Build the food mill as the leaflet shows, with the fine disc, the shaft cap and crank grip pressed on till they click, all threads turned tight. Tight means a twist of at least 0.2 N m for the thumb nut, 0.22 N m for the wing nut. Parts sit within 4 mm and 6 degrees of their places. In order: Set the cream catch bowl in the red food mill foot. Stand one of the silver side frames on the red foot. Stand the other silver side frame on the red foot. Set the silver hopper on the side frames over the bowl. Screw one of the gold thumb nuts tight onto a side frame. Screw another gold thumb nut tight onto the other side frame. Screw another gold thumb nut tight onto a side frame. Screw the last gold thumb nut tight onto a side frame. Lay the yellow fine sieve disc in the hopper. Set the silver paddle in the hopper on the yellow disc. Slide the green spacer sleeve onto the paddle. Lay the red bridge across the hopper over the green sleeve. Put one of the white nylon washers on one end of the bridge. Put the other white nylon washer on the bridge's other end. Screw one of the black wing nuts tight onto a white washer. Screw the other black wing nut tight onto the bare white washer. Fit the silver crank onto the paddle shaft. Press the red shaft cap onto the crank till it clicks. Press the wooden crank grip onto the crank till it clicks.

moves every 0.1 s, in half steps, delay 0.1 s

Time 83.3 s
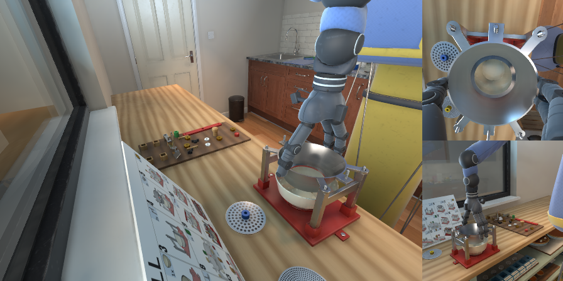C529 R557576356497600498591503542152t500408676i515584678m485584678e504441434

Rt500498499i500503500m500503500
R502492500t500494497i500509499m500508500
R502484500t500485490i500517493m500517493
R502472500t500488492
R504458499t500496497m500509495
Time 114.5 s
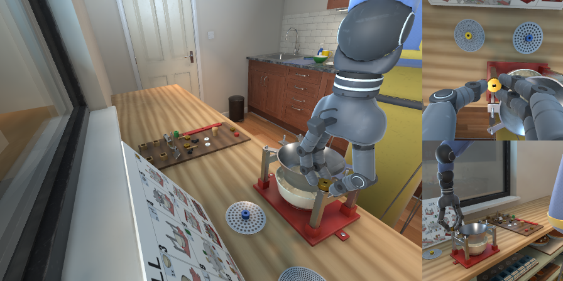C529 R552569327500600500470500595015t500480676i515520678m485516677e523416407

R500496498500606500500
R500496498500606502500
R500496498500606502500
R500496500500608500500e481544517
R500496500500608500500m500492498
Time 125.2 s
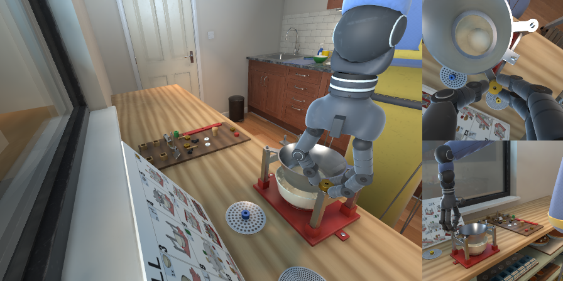C529 R551570329500600500577500436012t500483676i515515677m485520677e512442418

R501502498500512500500
R501502498500512502500
R501502498500512502500
R501500498500512502500i500484494m500476490
R501500498500512500500
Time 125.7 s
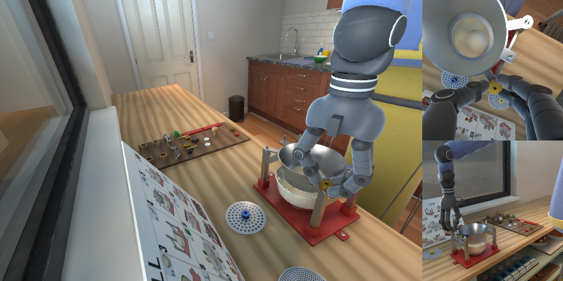C529 R551570329500600500571500429012t500483676i515515677m485521677e511443418

R501502498500512500500e500502500
R502498500500498500500
hold
hold
hold
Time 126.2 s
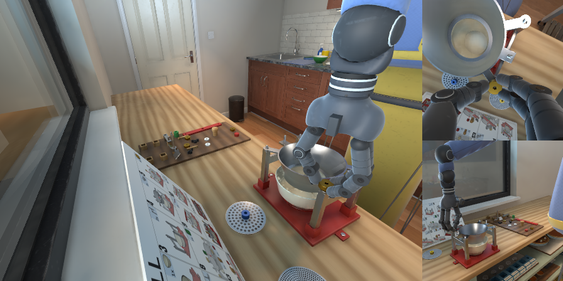C529 R551570329501600500570500428012t500483676i515515677m485521677e511443419

hold
R503498497500500502500t500518492i500489496m500483493
Rt500505498i500497499m500495498
R501500498500500502500t500499500i500501500m500501500
R501500498500494502500t500498500i500502500m500502500
R501500498499468502500t500498500i500504500m500503500
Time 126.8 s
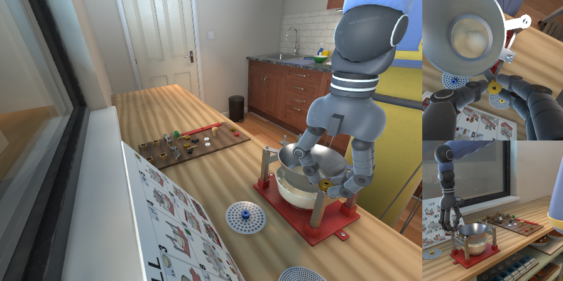C529 R552570329500600500570500429015t500481676i515516677m485521677e512442418

R499500496498438500500t500496499i500506500m500504500
R499500496500422500500t500494500i500508501
R501500498500420500500i500508501m500501500
R504498499500420500500i500505501
R504498499500426500500i500501500e508476490
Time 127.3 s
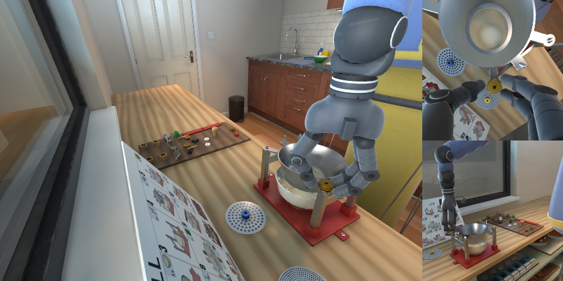C529 R551570328500600500596500472028t500474676i515524678m485526678e513439417

R504496499500454500500
Rt500503500i500496500m500497500
Rt500504500i500496500m500496500
R502500500t500504500i500496500
R502500500500502502500t500504500i500495500m500496500
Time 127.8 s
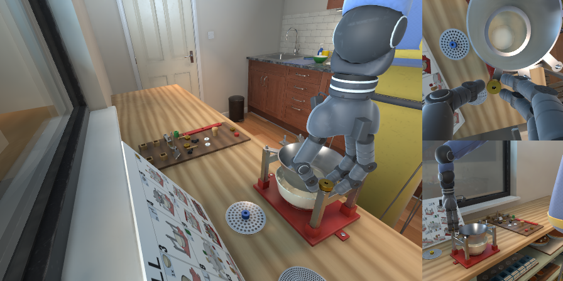C529 R551570328500600499600500506025t500476676i515523678m485523678e514435416

Rt500504500m500496500
Rt500499500i500499500m500501500
Rt500504498i500497498m500498499
Rt500505498i500496498m500497499
Ri500496499m500496499
Rt500505499i500496499m500496499
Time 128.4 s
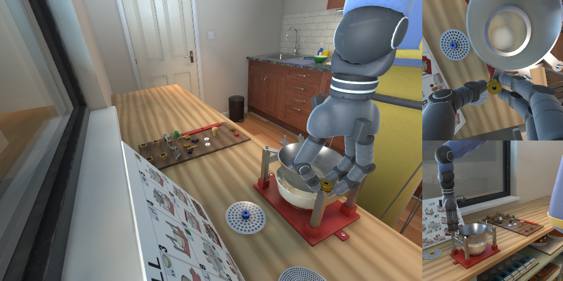C529 R551570328500600500600500505018t500480676i515520677m485520677e514435415

Rt500506498i500495499m500496499
Rm500495499
Rt500507498i500494499
Rt500508497m500494498
Ri500493498
R502500500500502500500t500509497i500492498m500493498
R502500501500506500500t500510497
R502500501500516500500t500511496i500491497m500492497
R502500501499532502500
R504500499499542502500t500512495i500491497m500490497
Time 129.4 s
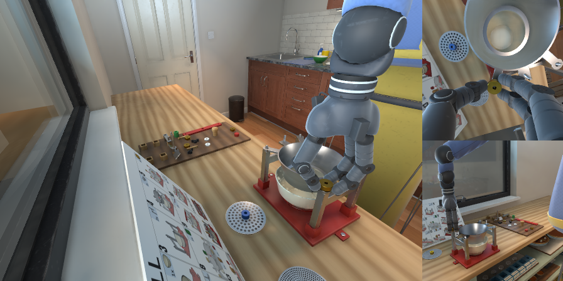C529 R551570328500600500600500500016t500481676i515519677m485519678e513436416

R504500499500546500500e497518503
R504498499500544500500t500513495i500492498m500488496
R504498499500538500500
R504498499500536500500t500515494m500485495
R501498498500536502500
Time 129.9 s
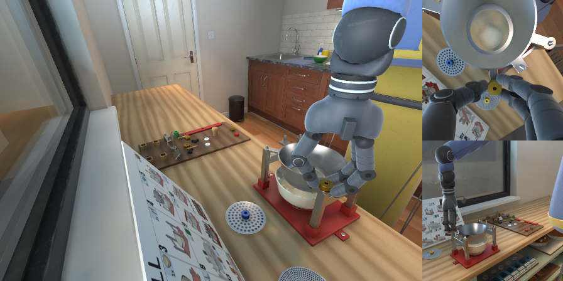C529 R551570329500600500593500464014t500481676i515515677m485521678e512440417

R501498498500530502500t500517493i500493498m500483494
R501498498500520500500t500517493m500481493
R501498498500514500500
R501498498500512500500t500518492i500493497m500479492
R501498498500512502500
